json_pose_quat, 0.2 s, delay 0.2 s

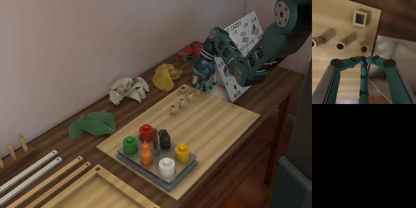R 561 -12 71, 14 -12 -98, 11 -99 13, 15, tips 0 -17 152, 13 7 151, -14 8 151. Base. Camera -532 614 887, 76 -28 -59, -37 -93 -5
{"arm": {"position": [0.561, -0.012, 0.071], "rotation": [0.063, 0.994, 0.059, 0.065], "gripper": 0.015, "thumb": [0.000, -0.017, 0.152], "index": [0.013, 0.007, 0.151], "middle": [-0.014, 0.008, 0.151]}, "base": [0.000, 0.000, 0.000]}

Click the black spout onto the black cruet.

{"arm": {"position": [0.500, 0.059, 0.100], "rotation": [0.068, 0.996, 0.016, 0.060], "gripper": 0.001, "thumb": [0.000, -0.002, 0.143], "index": [-0.004, -0.002, 0.141], "middle": [0.005, -0.003, 0.139]}}
